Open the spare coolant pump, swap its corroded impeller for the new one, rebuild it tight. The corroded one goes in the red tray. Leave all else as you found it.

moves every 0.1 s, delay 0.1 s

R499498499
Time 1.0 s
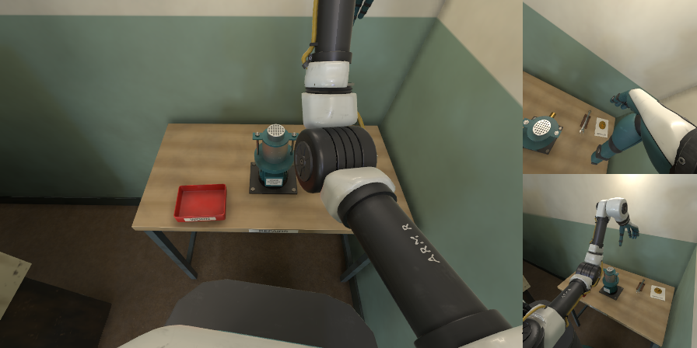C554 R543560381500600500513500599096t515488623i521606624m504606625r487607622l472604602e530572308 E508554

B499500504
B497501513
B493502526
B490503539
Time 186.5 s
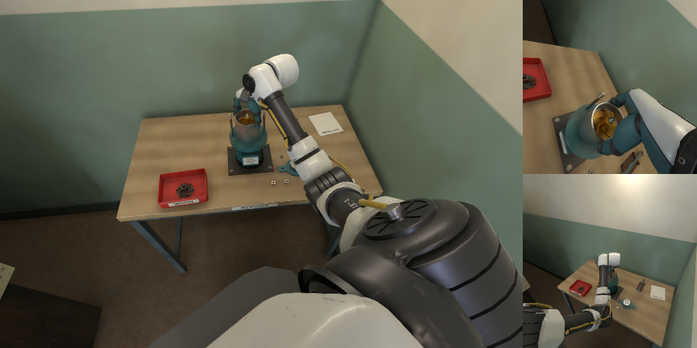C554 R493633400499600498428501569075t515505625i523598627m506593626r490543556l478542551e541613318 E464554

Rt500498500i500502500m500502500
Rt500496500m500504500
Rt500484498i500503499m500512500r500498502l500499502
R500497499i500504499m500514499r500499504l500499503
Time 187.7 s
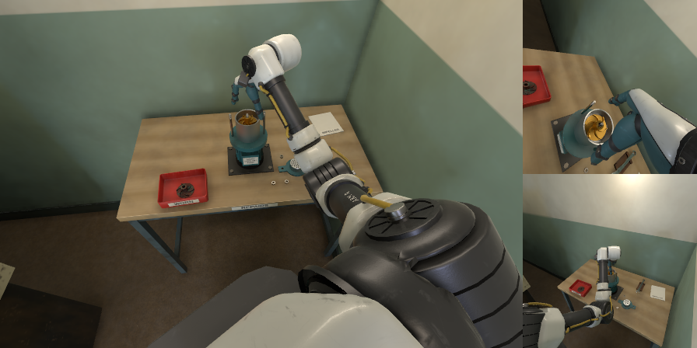C554 R493621400499600498428501569096t515487623i523601626m506607626r490540565l479540558e540610322 E464554

Rl500499501
Rm500498500
Ri498505498m499482499
Ri495504498m499454486
Ri493504498m500444462
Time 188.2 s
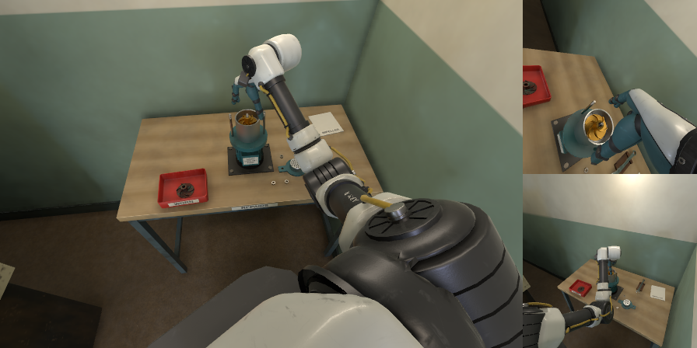C554 R493621400499600498428501569090t515488623i521602625m505584623r490540566l478539559e540610322 E464554

Ri494504498m501461455
Rm501483469
hold
Rm500498493
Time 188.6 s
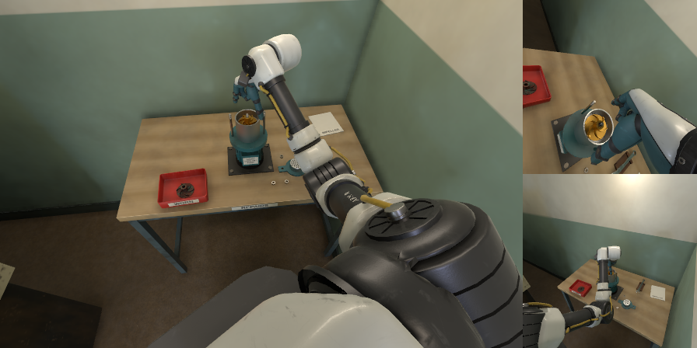C554 R493621400499600498428501569071t515488623i515603625m506544579r490540566l478539559e540610322 E464554

hold
R503497495501501500500t500512502i500488501
R508497489
R517499479500503500500t500513501i500489499
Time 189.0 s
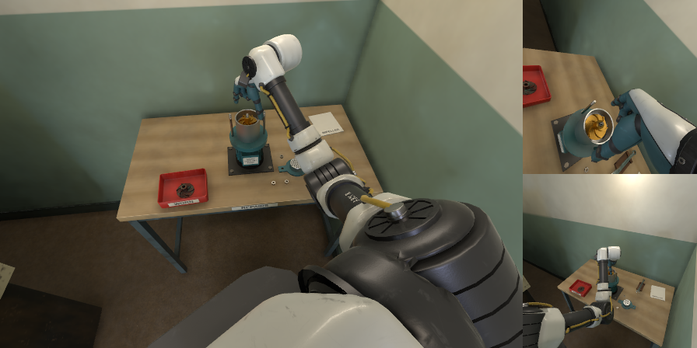C554 R494621399499600499428500570056t515497625i515593626m506543574r490540566l478539559e543610320 E464554

R525504470500505500500t500509496i500491490
R530512464500508500500t500509491i501489483
R531522462500510500500t500511484i501490485
R528532464500511500500t500509485i501491491
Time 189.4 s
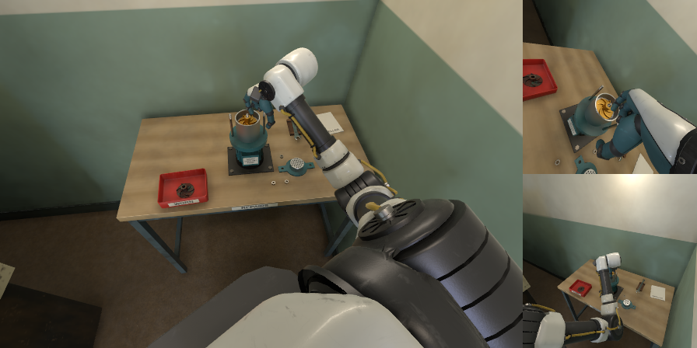C554 R505626387499600499435500576035t516510616i516578610m506543574r490540566l478539559e564613312 E464554

R523541469500512500500t501511490i501490497
R518548475500512499500t501511496i500494499
R514553481500512499500i501495500
R510556486500512499500t501506500i500498500
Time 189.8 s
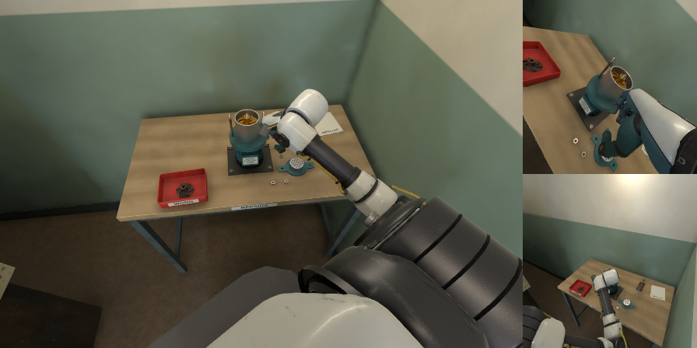C554 R513644377499600500448500586018t517523606i517570607m506543574r490540566l478539559e575617297 E464554

R507557490500511499500t500501499i501494498m500500499r500500499
R504553494501510499500t500498500i500498500m500501500r500500501
R502548496501507499500t500501500
R500539498500505500500i500499500r500500501
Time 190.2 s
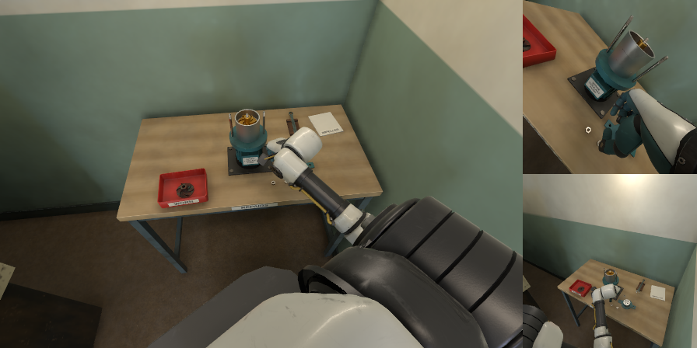C554 R515665374500600500460500592016t517524606i517567607m506544574r490540566l478539559e568626285 E464554

R499527499500503500500t501511497i502489496m500500498r500500498l501500499
R499516500t500502500i500499500m500500501r500500499l501500501
Rm500500501
Ri499506502r500500501l500500501
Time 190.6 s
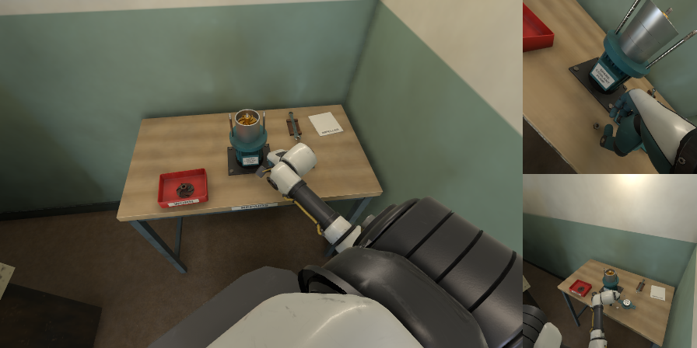C554 R515674374500600500463500593009t517529606i518564607m506544574r490540565l479539560e565628282 E464554

hold
hold
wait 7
R499500500
hold
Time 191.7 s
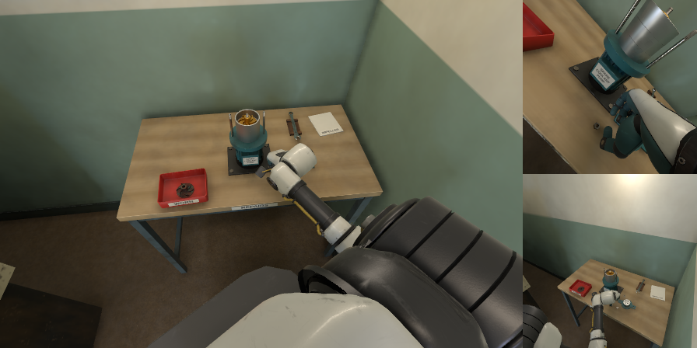C554 R515673374500600500463500593012t517528606i518566607m506544574r490540566l479539560e564628282 E464554

hold
hold
R499500499500496500500
R498503499500493500500
R498511498500492500500
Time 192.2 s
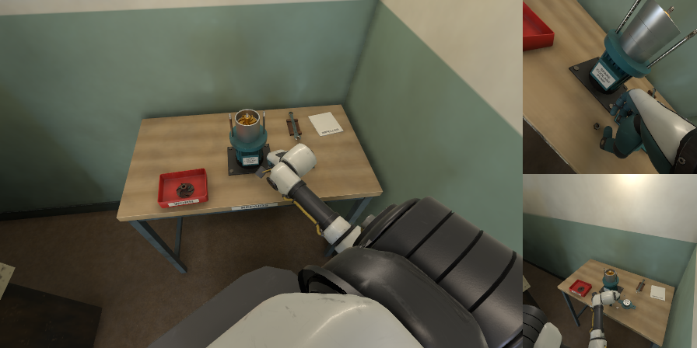C554 R515674374500600500460500592012t517528606i518566607m506544574r490540566l479539560e565627283 E464554

R497519498500493500500
R498522498
R498521499500498500500
R499516499
